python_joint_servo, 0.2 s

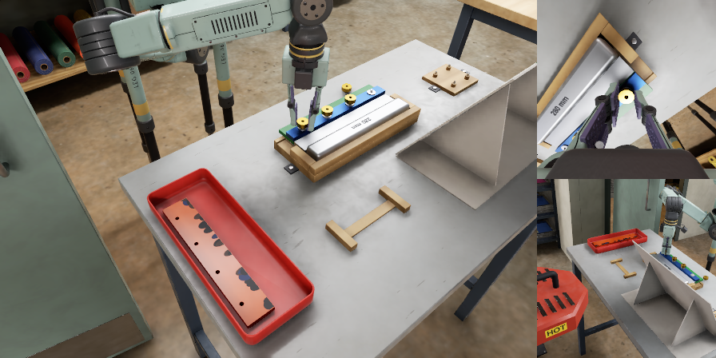R joints 43 115 -71 106 -61 99 -75, 637 122 74, 0 0 -100, -58 -81 0, 24. Torso joints 567. Base. Camera 1213 -238 603, -62 30 -73, 45 89 -1
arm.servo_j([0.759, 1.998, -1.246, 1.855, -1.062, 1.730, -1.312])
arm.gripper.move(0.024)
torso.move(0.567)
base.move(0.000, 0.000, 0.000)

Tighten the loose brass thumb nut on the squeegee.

arm.servo_j([0.756, 1.999, -1.247, 1.853, -1.064, 1.729, -0.805])
arm.gripper.move(0.015)
